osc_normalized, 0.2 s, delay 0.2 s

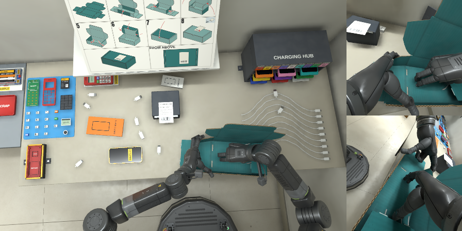R 472 -138 845, 0 -15 -99, 12 98 -15, 96, tips 15 -18 121, 24 101 125, 6 98 125, -10 40 66, -21 39 59. L 489 -29 863, 2 -77 -64, -98 -14 13, 96, tips 18 37 105, 21 -130 106, 5 -131 108, -9 -33 67, -20 -33 62. Base. Camera 421 124 1984, 22 -1 -98, -6 -100 0

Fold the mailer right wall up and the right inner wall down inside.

[0.000, 0.000, 0.000, 0.000, 0.000, 0.000, -1.00, 0.004, 0.170, 0.073, -0.008, -0.049, 0.011, -0.005, -0.122, 0.014, 0.000, -0.003, -0.014, -0.001, 0.007, -0.006, 0.008, 0.009, 0.005, -0.005, 0.026, -0.011, -1.00, 0.000, 0.000, 0.000, 0.000, 0.000, 0.000, 0.000, 0.000, 0.000, 0.000, 0.000, 0.000, 0.000, 0.000, 0.000, 0.000, 0.000, 0.000]
